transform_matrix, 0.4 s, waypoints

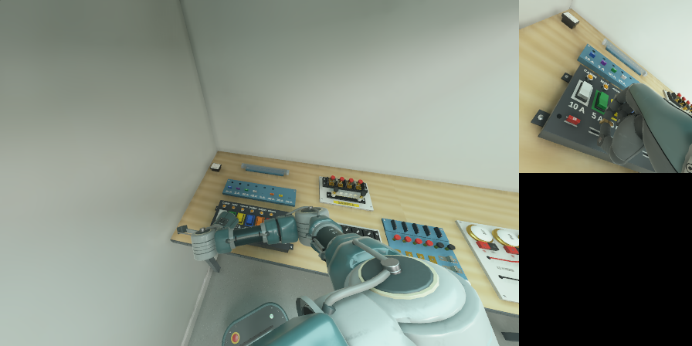R 458 -36 56, 11 -8 -99, 74 -66 13, 0, tips 17 38 106, 19 52 108, 7 45 62, -10 42 56, -22 41 51. Base. Camera 124 -34 750, 60 -27 -75, -41 -91 0
matrix: 0.669 0.736 0.106 0.458 0.743 -0.664 -0.083 -0.036 0.009 0.134 -0.991 0.056; gripper: 0.000; thumb: 0.017 0.038 0.106; index: 0.019 0.052 0.108; middle: 0.007 0.045 0.062; ring: -0.010 0.042 0.056; little: -0.022 0.041 0.051
base: 0.000 0.000 0.000

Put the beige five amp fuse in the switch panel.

matrix: 0.669 0.736 0.104 0.455 0.743 -0.664 -0.083 -0.030 0.008 0.132 -0.991 0.047; thumb: 0.021 0.060 0.090; index: 0.024 0.031 0.090; little: -0.021 0.041 0.051
